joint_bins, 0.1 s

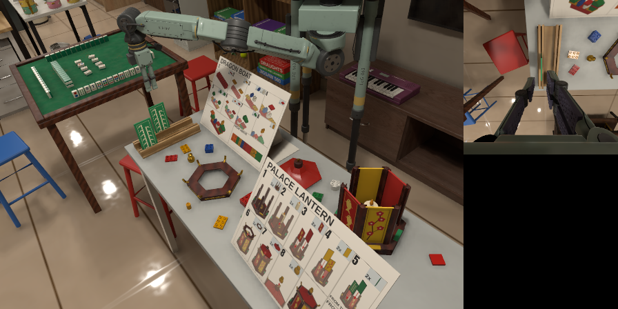R joints 49 118 116 36 53 98 134, 497 -611 250, 0 0 -100, 58 82 0, 22. Torso joints 600. Base. Camera 1478 184 891, -68 -34 -65, -36 93 -11

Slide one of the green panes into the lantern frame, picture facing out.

128 128 128 128 128 128 128 47 128 128 128 128
